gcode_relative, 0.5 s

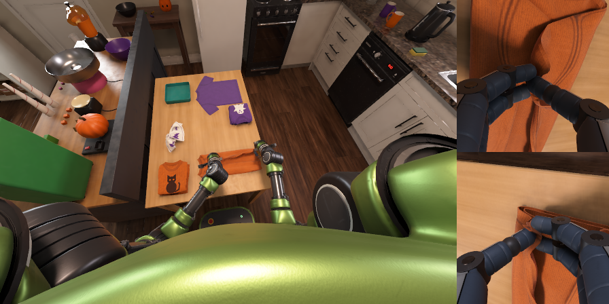R 489 -247 37, 33 1 -94, -93 -18 -33, 0, tips 0 -5 141, 12 7 144, -12 8 144. L 432 18 62, 28 0 -96, 95 14 28, 0, tips 0 3 141, 12 -5 144, -12 -7 144. Base. Camera 93 -10 892, 43 -6 -90, -15 -99 0

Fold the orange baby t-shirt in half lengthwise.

T1 G91 G1 X-3.9 Y-0.6 Z-4.1 A-0.1 B-1.5 C-0.2 S0.0
T2 G91 G1 X-10.0 Y0.3 Z-15.0 A-0.1 B-1.0 C0.0 S0.0
